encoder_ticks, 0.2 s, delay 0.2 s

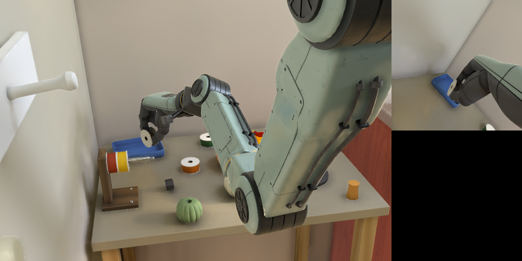R joints 19 22 84 32 -55 -30, 774 -108 87, 38 13 -92, 92 10 39, 6, tips 19 38 148, 21 73 150, 8 54 76, -14 52 68. Torso joints 531. Camera -188 354 613, 76 -48 -44, -55 -83 -5
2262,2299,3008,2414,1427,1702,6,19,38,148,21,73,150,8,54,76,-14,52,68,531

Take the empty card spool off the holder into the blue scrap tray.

2275,2436,2758,2583,1437,1472,0,21,49,146,23,63,147,8,53,77,-14,52,68,531
